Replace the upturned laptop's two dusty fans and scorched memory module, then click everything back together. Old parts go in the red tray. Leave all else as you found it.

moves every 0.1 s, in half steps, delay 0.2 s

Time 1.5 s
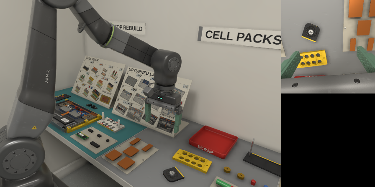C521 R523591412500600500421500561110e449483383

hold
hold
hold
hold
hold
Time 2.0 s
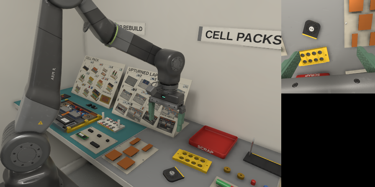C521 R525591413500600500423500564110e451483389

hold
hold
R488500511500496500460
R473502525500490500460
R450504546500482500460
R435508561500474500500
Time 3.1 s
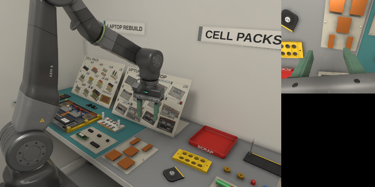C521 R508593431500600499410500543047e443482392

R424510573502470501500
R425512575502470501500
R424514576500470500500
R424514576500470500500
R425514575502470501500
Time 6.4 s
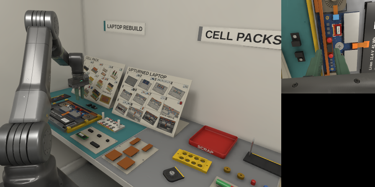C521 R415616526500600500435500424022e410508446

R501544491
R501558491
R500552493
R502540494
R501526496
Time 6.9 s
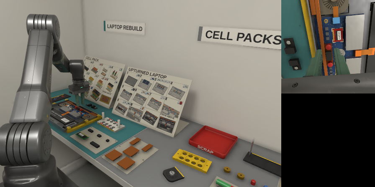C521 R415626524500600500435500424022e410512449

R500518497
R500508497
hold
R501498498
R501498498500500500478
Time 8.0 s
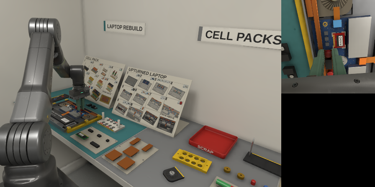C521 R415632524500600500435500424012e409515452

hold
R500496497
R500494497
R500492497
R500488497
R500480497
R500478497
R501474498
R501472498
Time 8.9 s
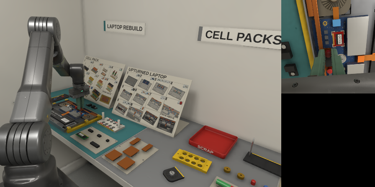C521 R415630524500600500435500424011e409514451

R501482498
R500492497
hold
hold
R513500502
R531500508
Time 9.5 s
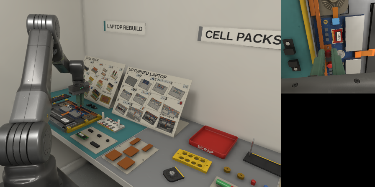C521 R415625524500600500435500424011e410512450

R557498516
R577498523
R575506521
R562518517
R536534508501498498500
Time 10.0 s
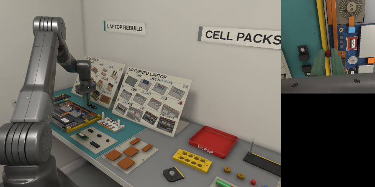C521 R426626528500600500436500424011e416514452

R513546502
R501538498
R501524498502500501510
hold
hold
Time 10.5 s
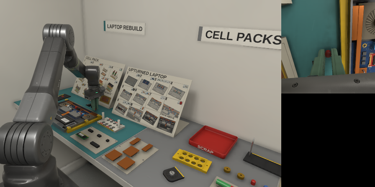C521 R435635530500600500436500423011e420520458

R500500497
hold
hold
hold
hold
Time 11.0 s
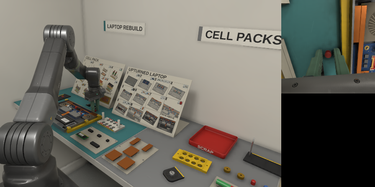C521 R435636530500600500436500423021e420521458

R501480498
R497462498
R482448497
R460448498
R428466501
R404488501
R397498503
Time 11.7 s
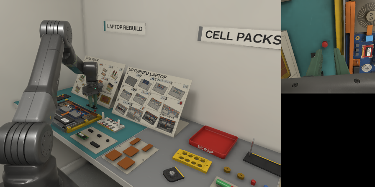C521 R431627531500600500436500423021e418516454

R407502503
R438514501
R467528499
R488530499
R497524498
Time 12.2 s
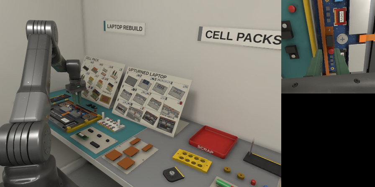C521 R407627532500600500436500423021e406517454

R501512496
hold
hold
R501498498500500500478
hold
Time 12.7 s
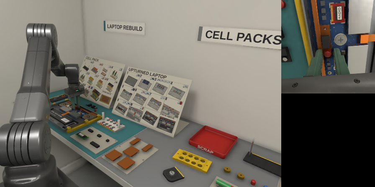C521 R405633532500600500436500423021e404520456

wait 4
R500496497
R500494497
R500492497
R500488497
R500478497
R501476498
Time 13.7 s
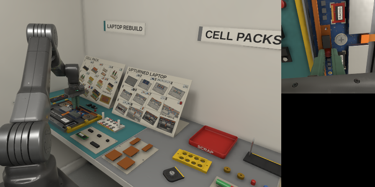C521 R405632532500600500436500423012e404520455

R501474498
R502474497
R500482497
hold
hold
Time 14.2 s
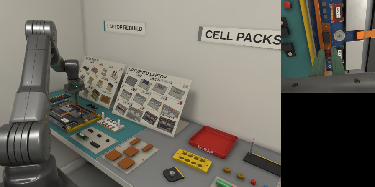C521 R406626532500600500436500423012e405517454

hold
R502498511
R505498531
R508498557
R510500576
R509508575
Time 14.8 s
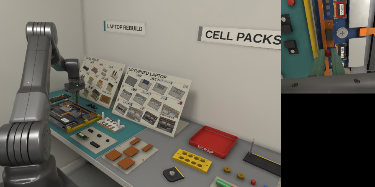C521 R406626535500600500436500423012e405519455

R508518562
R505534535
R502546511
R500538500
R501522498500500500510
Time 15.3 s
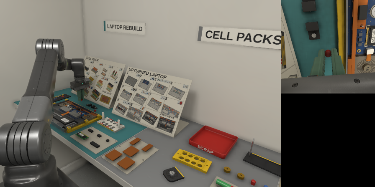C521 R408632553500600500436500423012e406538467

R501510498
hold
R500500497
hold
hold
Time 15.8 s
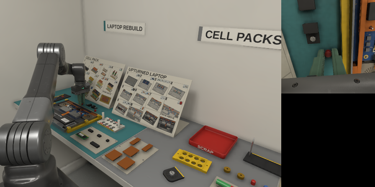C521 R408637553500600499436499423022e406540468

hold
hold
R500482497
R501466496
R502450484
R504448466
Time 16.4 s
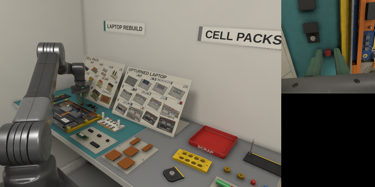C521 R408634553500600499436500423022e406539468

R505462437
R508484413
R510494406
R509500418
R505516447
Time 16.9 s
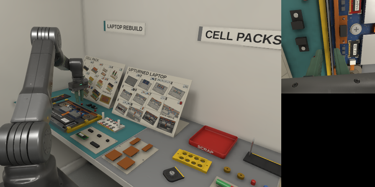C521 R409626538500600500436500423022e407523459

R502528472
R501532488500500500500
R501524496
hold
R501500498
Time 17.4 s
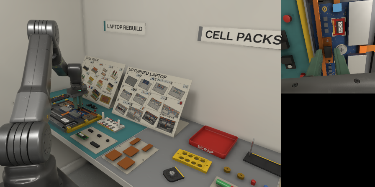C521 R410632528500600500436500423022e407517454

R500498497500500500478
hold
hold
R500498500
hold
hold
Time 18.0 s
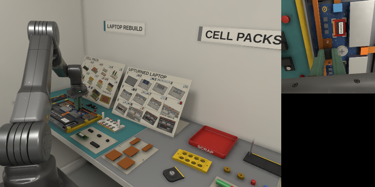C521 R410633528500600500436500423013e407518454

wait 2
R500486497
R500474497
R500466497
R501466498
R501478498
hold
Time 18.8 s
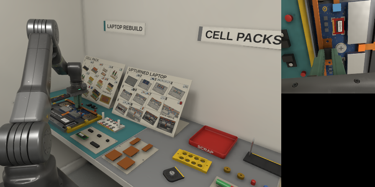C521 R410628528500600500436500423013e407516453

hold
R508496506
R519496518
R537496538
R550498555
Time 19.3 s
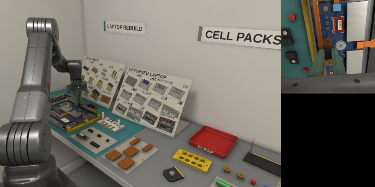C521 R411626529500600500436500423013e408515452

R552500559
R545504551
R529518532
R514530512
R503528502
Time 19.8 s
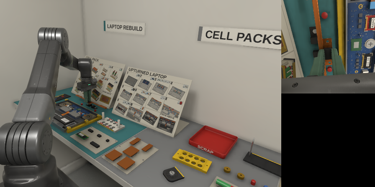C521 R423626543500600499436499423013e414525461

R501520498501500498510
R500508497
R500502497
hold
hold
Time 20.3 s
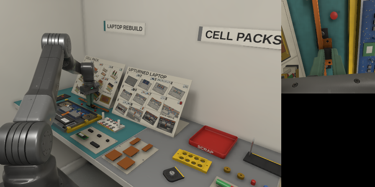C521 R424633545500600500436500423013e414529464

hold
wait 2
R500482497
R501468496502500501493
R499464480
R499468460
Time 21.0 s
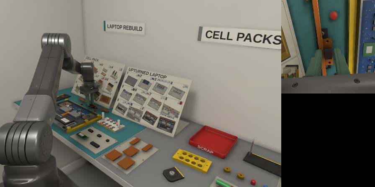C521 R424631545500600500436500423023e414527462

R495480435
R495492413
R494498401
R494498401
R495498413
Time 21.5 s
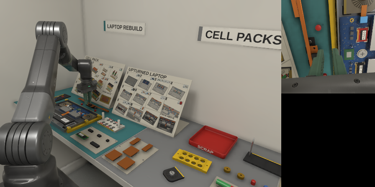C521 R423626529500600501436501423016e414512451

R497502432
R497512459
R498518482
R500512493
hold
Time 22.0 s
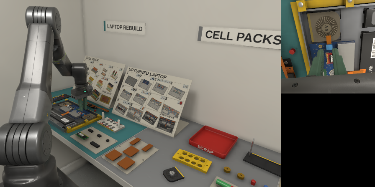C521 R422627511500600501436501423016e413505443

R501498498
hold
hold
hold
R500508497
R500516500
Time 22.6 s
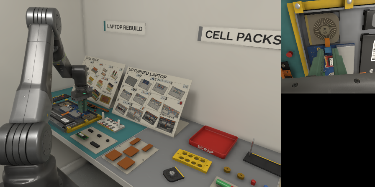C521 R422629511500600500436500423016e413506444

R500520500
R501518498
hold
R500502497
R500498497500500500484
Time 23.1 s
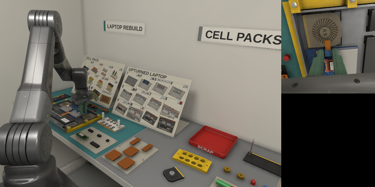C521 R422633511500600500436500423016e413508446

hold
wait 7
R501494498
R501492498
R501488498
R500478497
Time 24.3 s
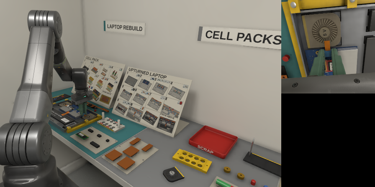C521 R422633511500600500436500423012e413508447

R500474497
R500470497
R500470497
R501480498
R501492498
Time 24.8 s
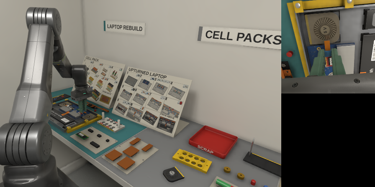C521 R422628511500600500436500423012e413506444

hold
hold
R513498506
R530498516
R556498532
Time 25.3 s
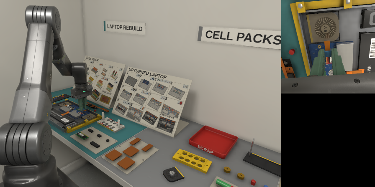C521 R422626511500600500436500423012e413505443

R573500542
R576506544
R566512539
R540530523
R517546507
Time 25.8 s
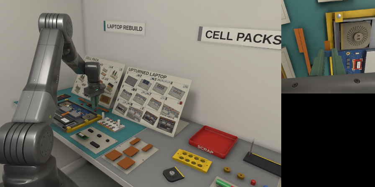C521 R439627522500600500436500423012e421510449

R503540500
R500526497500500500510
hold
R501502498
hold
